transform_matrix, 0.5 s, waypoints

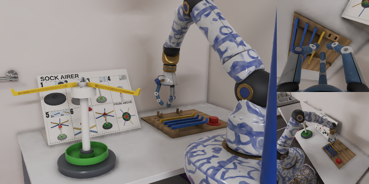R 556 -196 883, 9 1 -100, 93 -35 8, 23, tips 0 -20 146, 17 10 147, -17 9 146. Base. Camera -266 741 1217, 72 -66 -22, -68 -73 -1
matrix: 0.353 0.931 0.091 0.556 0.935 -0.355 0.005 -0.196 0.037 0.083 -0.996 0.883; gripper: 0.023; thumb: 0.000 -0.020 0.146; index: 0.017 0.010 0.147; middle: -0.017 0.009 0.146
base: 0.000 0.000 0.000

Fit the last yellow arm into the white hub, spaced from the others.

matrix: 0.291 0.957 -0.002 0.553 0.957 -0.291 -0.007 -0.215 -0.007 0.000 -1.000 0.840; middle: -0.017 0.010 0.147
